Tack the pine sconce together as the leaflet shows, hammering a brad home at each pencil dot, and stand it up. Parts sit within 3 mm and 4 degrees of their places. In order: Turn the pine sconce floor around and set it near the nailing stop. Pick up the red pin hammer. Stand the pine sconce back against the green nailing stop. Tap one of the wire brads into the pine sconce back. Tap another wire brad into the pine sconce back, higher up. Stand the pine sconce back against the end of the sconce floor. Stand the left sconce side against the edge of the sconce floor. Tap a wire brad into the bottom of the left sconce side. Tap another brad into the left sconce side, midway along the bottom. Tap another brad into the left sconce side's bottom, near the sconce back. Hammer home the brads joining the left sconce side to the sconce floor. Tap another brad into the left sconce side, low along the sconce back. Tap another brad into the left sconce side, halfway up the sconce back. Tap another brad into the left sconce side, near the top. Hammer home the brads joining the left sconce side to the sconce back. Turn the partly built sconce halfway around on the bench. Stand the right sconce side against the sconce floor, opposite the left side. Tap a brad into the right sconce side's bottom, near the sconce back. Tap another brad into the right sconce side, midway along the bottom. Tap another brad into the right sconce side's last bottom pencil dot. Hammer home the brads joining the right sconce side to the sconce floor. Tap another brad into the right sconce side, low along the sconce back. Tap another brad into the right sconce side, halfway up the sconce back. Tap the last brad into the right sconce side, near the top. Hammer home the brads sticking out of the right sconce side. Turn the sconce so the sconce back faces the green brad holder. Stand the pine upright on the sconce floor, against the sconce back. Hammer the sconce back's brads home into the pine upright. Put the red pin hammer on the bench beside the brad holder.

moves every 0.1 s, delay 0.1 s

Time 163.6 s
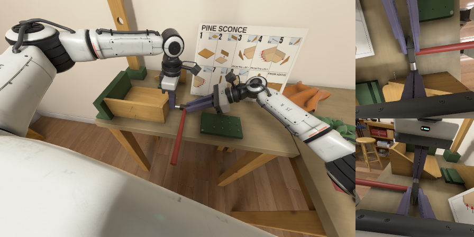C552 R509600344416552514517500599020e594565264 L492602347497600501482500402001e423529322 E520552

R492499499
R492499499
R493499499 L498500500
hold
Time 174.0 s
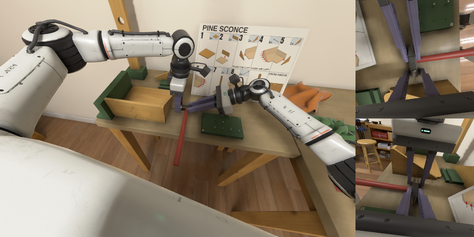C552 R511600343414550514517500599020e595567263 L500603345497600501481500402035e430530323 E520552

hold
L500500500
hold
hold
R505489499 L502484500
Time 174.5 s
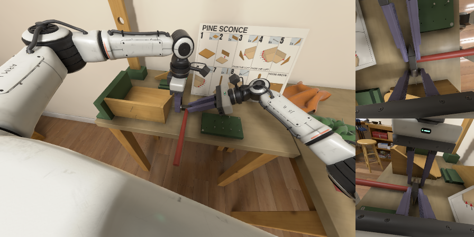C552 R511600343414550514517500599020e595567263 L500603345497600501481500402035e430530323 E520552

R512477499 L504468499500500499500
R523469498 L505461499500500498500e500480498
R532469497 L506462498499500498500
R531467502 L510465495499500497500
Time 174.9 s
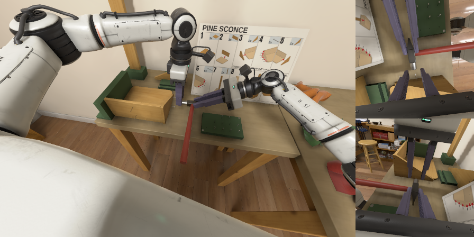C552 R519591342415550514517500599020e599563262 L501589345499600501481500402035e430525323 E520552

R529467507 L517469489499500494493
R537473504 L529479478498500489500
R550482497 L541489468497500484486
R556488492 L548494462496500482500e499507501
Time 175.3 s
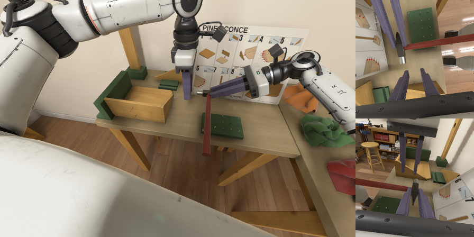C552 R535578343415550514516500599020e604555261 L512578337512599498481501402035e431521322 E520552

R556491490 L548497463496500482484e500507501
R555492489 L540509470497500485500
R551494490 L531522480498500490500
R531496494 L524532490
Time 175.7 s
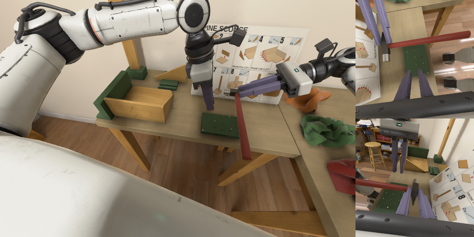C552 R560574339415550514516500599020e611551256 L530579323535594494482501402019e432524323 E520552

R510499498 L518535495
R500500500 L509523498
L502508500500500499500
hold
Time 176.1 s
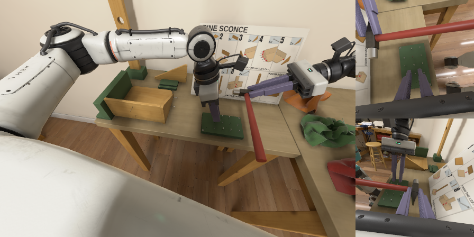C552 R565573338415550514517500599020e612550254 L537591321537593493481500402019e437532324 E520552

hold
L500507500
L500513500
L500513500
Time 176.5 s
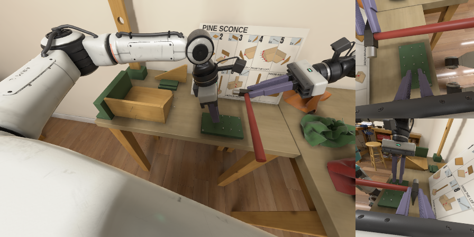C552 R565573338415550514517500599020e612550255 L537593321537593493481500402019e436533324 E520552

L500509500
L500504500
L500501500
L500500499500500500481
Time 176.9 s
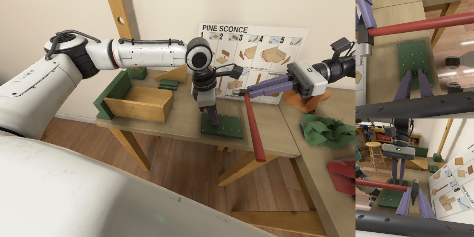C552 R565573338415550514517500599020e612550255 L537596321537593493481500402019e436535324 E520552

hold
hold
hold
hold
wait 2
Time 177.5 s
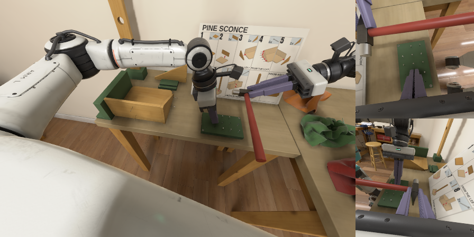C552 R565573338415550514517500599020e612550255 L537596321537593493481500402002e436535324 E520552

hold
L500489501
L497480501500500501500e501487500
L485483504501500507500e501482499
L474492507502500512500e502482499
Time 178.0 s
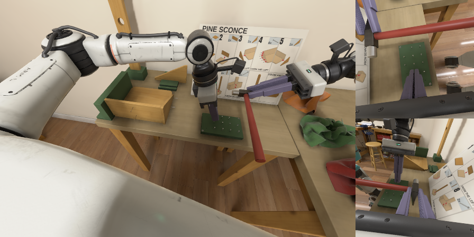C552 R565574338415550514517500599020e612551254 L535592321535593493481500402002e436533324 E520552

L468496509503500516500
L465495510503500517500
L465498508503500516500
L467500509502500514500
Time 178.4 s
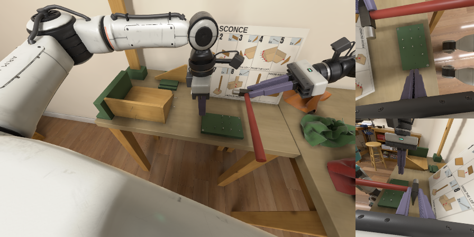C552 R565573338415550514517500599020e612550255 L521589325513599498481500402002e437525323 E520552

L471508507502500510500
L475515506501500506500
L480519504
L486520502e488507500
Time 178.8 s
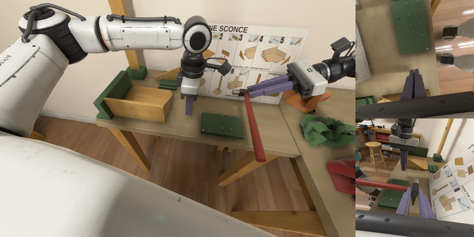C552 R565573338415550514517500599020e612550255 L509593328500600500481500402002e434524323 E520552

L495518501e495505500
L503514499
L506513499
L503515499
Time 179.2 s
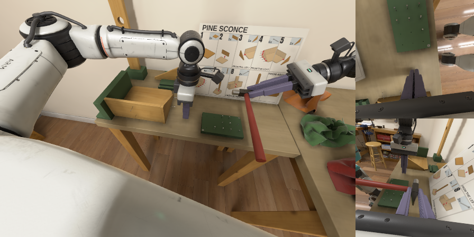C552 R565573338415550514517500599020e612550255 L508600329500600500481500402002e432527323 E520552

L502509499
L502503499
hold
hold
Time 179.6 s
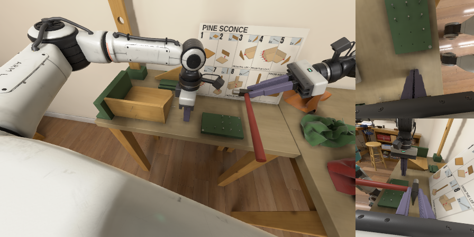C552 R565573338415550514517500599020e612550255 L509603328500600500481500402002e434529323 E520552

L500500500500500500510
L500500500500500500506
L500500500500500500508
hold
L499500501
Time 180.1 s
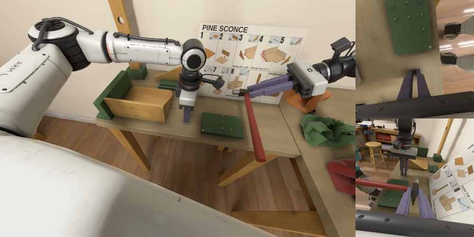C552 R565573338415550514517500599020e612550255 L509603328500600500481500402011e434529323 E520552

L493500502
L487500502
L490501501
L496501501
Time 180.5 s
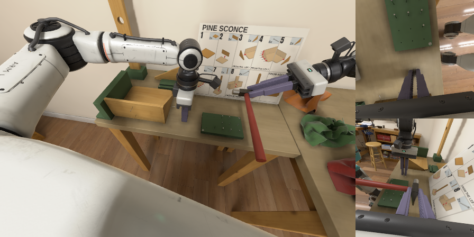C552 R565573338415550514517500599020e612550255 L506603329500600500481500402010e431529323 E520552

hold
L500501500500500500490
hold
hold
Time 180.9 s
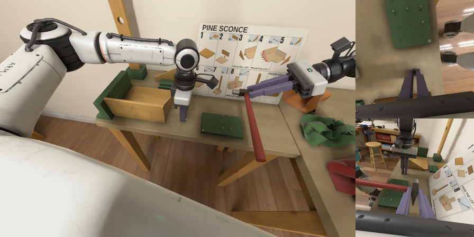C552 R565573338415550514517500599020e612550255 L505603329500600500481500402010e430529323 E520552

hold
hold
hold
L494494503
R496501498 L486488508
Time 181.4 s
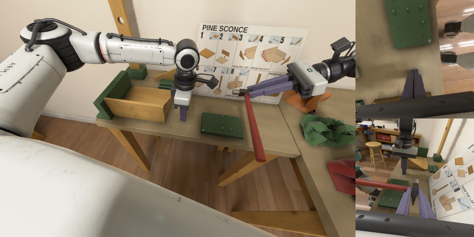C552 R565573338415550514517500599020e612550255 L505603329500600500481500402001e430529323 E520552

R476507490 L478491516501500502500
R454514480 L474499521501500503500
R445517475 L483501515500500502500
R445517475 L493501505
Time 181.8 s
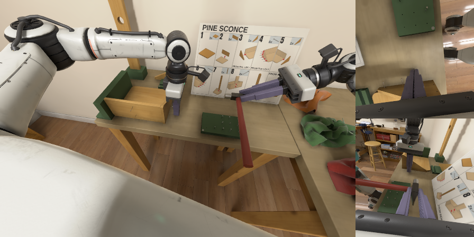C552 R555577334415551515518500598020e615555249 L496601335498600501481500402001e424528322 E520552

R448519480e500512492 L499500500
R451521485
R456525494
R463526502
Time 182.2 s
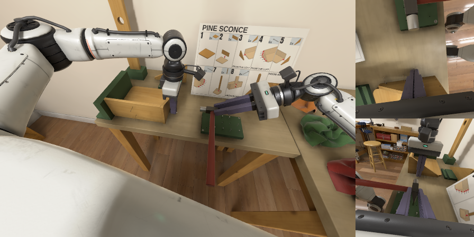C552 R531586325415550515517500598020e615561245 L494601337497600500481500402001e423528322 E520552

R478517503
hold
hold
hold
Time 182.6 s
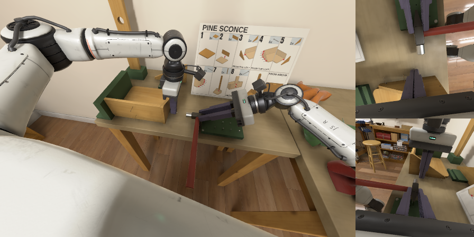C552 R521593326415550514517500599020e611565248 L494601337497600500481500402001e423528322 E520552

R491499502 L496502491e497498499
R481500505 L493504483e492499498
R478500505 L492504486e492500498
R481501504499501501500 L493503493
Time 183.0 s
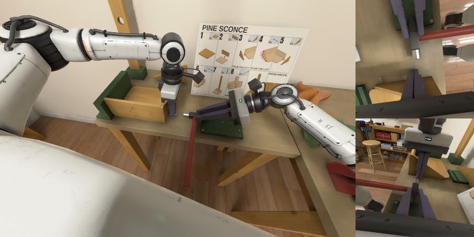C552 R517594327415550514517500599020e609566250 L493602333497600501481500402001e421528321 E520552

R488506502 L494502498
R494510501 L495500500
R497512500 L497500500
R499512500
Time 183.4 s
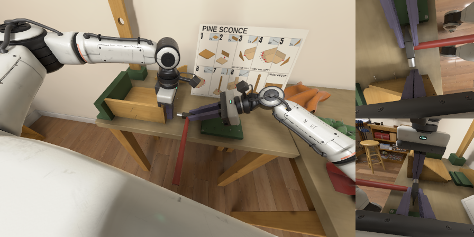C552 R511597328415550515517500598020e606567253 L490603331497600501481500402001e418529320 E520552

R499507500
hold
R500500500
L498500500
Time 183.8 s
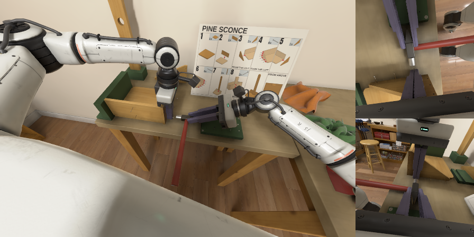C552 R511600328415550515517500598020e605569252 L490603331498600500481500402001e418529320 E520552

hold
R495499500
R491499501
R488498501
R488497500
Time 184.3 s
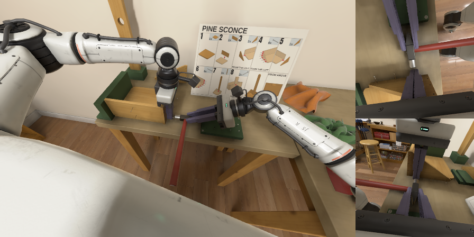C552 R509600328415550515517500598020e604569253 L490603331498600500481500402001e418529320 E520552

R487497500
R483497500500500501500
R483497500
R484497500 L498500500
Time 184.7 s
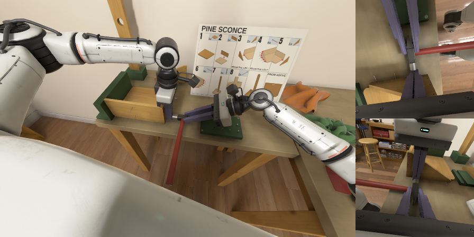C552 R506600329416552515518500598020e603568255 L490603331497600501481500402001e417529320 E520552

R488498499
R492499499
R493499499
R493499499 L498500500
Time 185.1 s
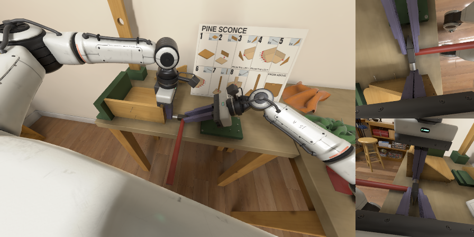C552 R507600329416552516518500598020e603568254 L490603331497600501481500402001e417529320 E520552

L498500500
hold
L498500500500500501533
hold
hold
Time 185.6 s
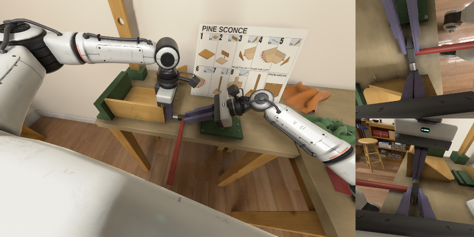C552 R507600329415551516518500598020e603569254 L490603331497600501481500402001e418529320 E520552

hold
hold
hold
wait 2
R494498499
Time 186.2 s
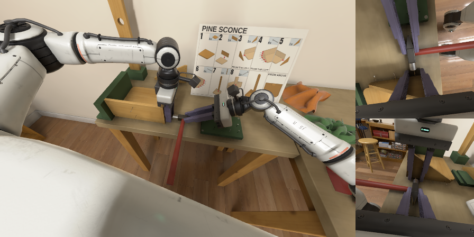C552 R507600329415551516518500598020e603569254 L490603331497600500481500402034e418529320 E520552

L499500500500500500500
R495499500 L504500500
L510500499
L514500498
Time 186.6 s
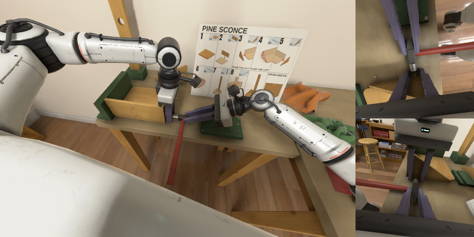C552 R507600329415551515518500598020e604569254 L492603331497600500481500402034e419529321 E520552

L514500498
L511500498
L508501499
L505501499
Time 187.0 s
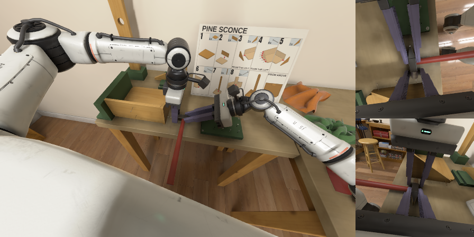C552 R507600329415551516518500598020e603569254 L497603330496600500481500402034e424529322 E520552

hold
hold
L499500500500500500466
hold
hold
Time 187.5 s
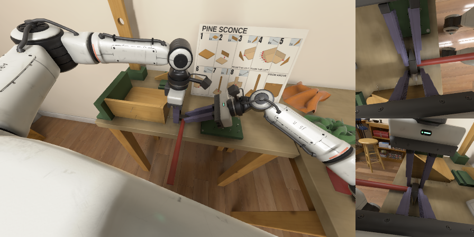C552 R507600329415551515518500598020e603569254 L498603330496600500481500402034e426529322 E520552

hold
L500500500
hold
hold
hold
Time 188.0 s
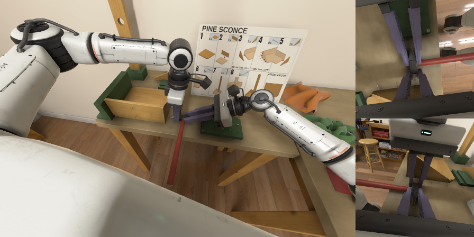C552 R507600329415551515518500598020e603569254 L498603330496600501481500402021e426529322 E520552

R493498500 L499500500
R492498500
R490498500 L498500500
R488498500
hold
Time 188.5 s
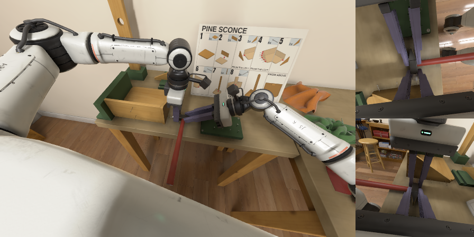C552 R507600329415551515518500598020e603568255 L498603330497600501481500402021e425529322 E520552

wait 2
R487498500
R485497500
R481497500 L497500500
R478496500
R479496500 L498500500
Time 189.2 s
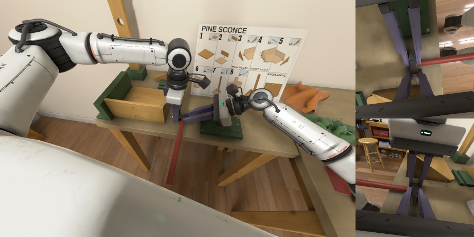C552 R506600329416552515518500598020e603568255 L497603330497600501481500402021e424529322 E520552

hold
hold
R477496500 L498501500
R476496500
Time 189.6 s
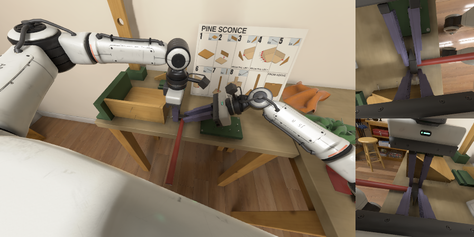C552 R506600329416553515518500598020e602568256 L497603331497600501481500402020e424529322 E520552

R474496500
R473496499 L497501500
hold
R473496499
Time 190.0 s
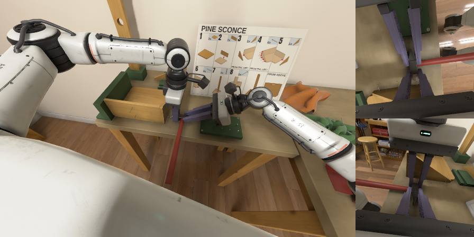C552 R506600329417553515518500598020e602567256 L497603331497600501481500402020e423529322 E520552

hold
hold
hold
L497501500
hold
hold
R472496500
hold
hold
hold
hold
hold
hold
hold
L497501500
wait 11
L497501500
hold
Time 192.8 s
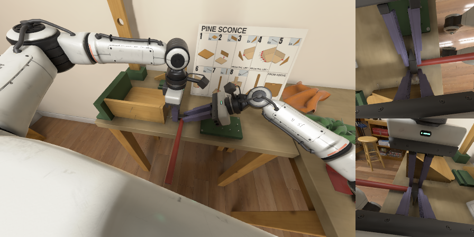C552 R505600329417554515518500598020e602567256 L496603331497600501481500402020e423529322 E520552

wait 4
R473496499
hold
hold
R480497499
R487498499
R494499499
R500500499 L497501500499499500515
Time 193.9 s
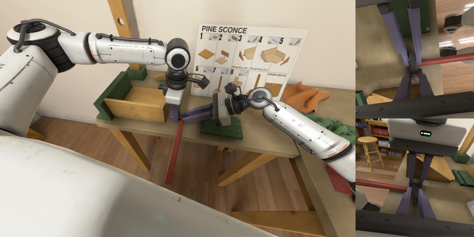C552 R506600329416553515518500598020e603568256 L497603330497600501481500402020e424529322 E520552

R504501499
R506501499 L497501501
R507501499 L500500501500500500500
R504501499
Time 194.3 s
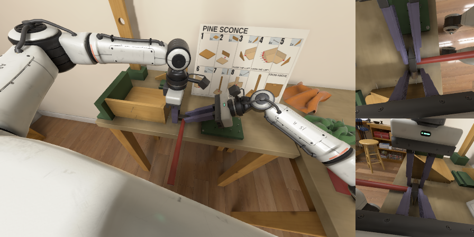C552 R508600329415550515518500598020e604569253 L497604330496600500482500402035e425529322 E520552

hold
R499501499 L499500500
hold
hold
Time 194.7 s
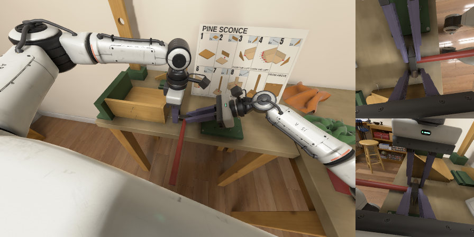C552 R509600328414549516518500598020e604570253 L497603330497600501481500402035e425529322 E520552

R506488499 L500480501
R514477497 L500459501e498478497
R526476495499499500500 L500451500
R533486494 L499454499500499501506
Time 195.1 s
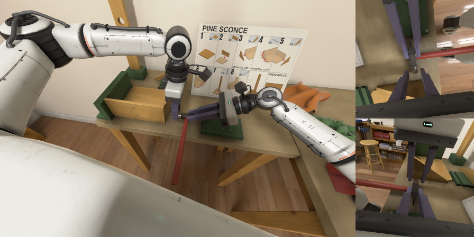C552 R512595328415550515518500598020e607567252 L497594331497600501481500402035e424524321 E520552

R523493496 L496460498500495500500
L491469497500488500526
R499499500 L481482495500474499500
L474493492500463499526e472493490
